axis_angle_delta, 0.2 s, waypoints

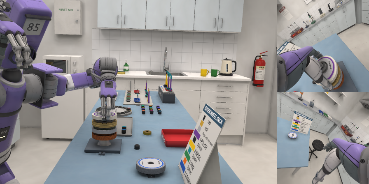R 370 -198 364, 0 0 -100, 100 0 0, 96, tips 15 -12 123, 21 106 124, 4 106 125, -13 107 122. L 376 222 140, -1 -4 -100, -64 76 -2, 96, tips 15 7 124, 24 -105 125, 7 -103 126, -10 -40 65. Base. Camera 1038 -720 427, -47 87 -17, 88 48 3

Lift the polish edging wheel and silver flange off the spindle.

right position: 0.0 0.0 0.0
left position: 0.0 0.0 0.0; rotation: 0.75 0.66 -0.08 0.1; gripper: 8.0; thumb: 0.1 -4.2 0.0; index: -0.1 2.1 0.4; middle: -0.1 1.8 0.0; ring: 0.0 0.0 -0.2
base: 0.0 0.0 0.0
